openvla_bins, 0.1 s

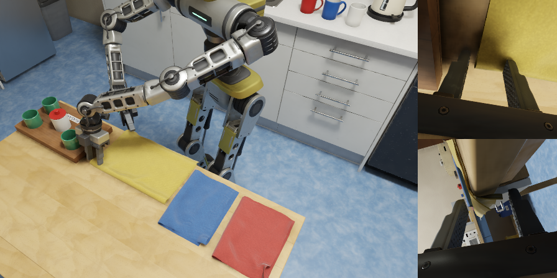R -300 -27 1266, 39 82 -42, -11 50 86, 50. L -402 70 1133, -10 84 53, 86 34 -38, 41. Base. Camera 1691, 1 -69 -72

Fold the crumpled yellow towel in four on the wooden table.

128 128 128 128 128 128 115 128 129 129 128 128 128 95 128 128 128
